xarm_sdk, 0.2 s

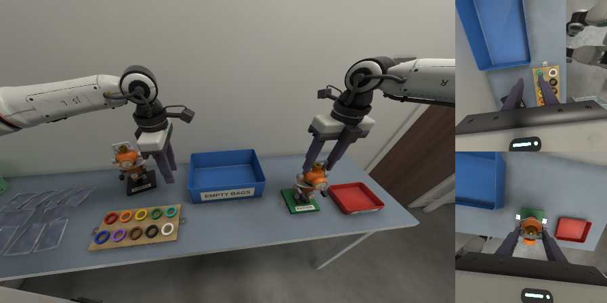R 534 -176 192, 0 1 -100, 34 -94 -1, 60. L 419 259 178, 0 0 -100, -94 -34 0, 40. Base. Head 13 40. Camera 153 19 528, 75 17 -64, 23 -97 0
right.set_servo_cartesian([534.5, -175.5, 192.5, -179.5, -0.3, 20.2])
right.set_gripper_position(395)
left.set_servo_cartesian([418.7, 259.5, 177.9, 180.0, 0.2, -69.9])
left.set_gripper_position(268)
base.move(0.0, 0.0, 0.0)
head.move(13.2, 40.1)

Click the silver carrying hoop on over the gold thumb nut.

right.set_servo_cartesian([534.5, -175.5, 192.4, -179.6, -0.2, 20.2])
right.set_gripper_position(475)
left.set_servo_cartesian([418.6, 259.6, 177.7, 180.0, 0.2, -69.9])
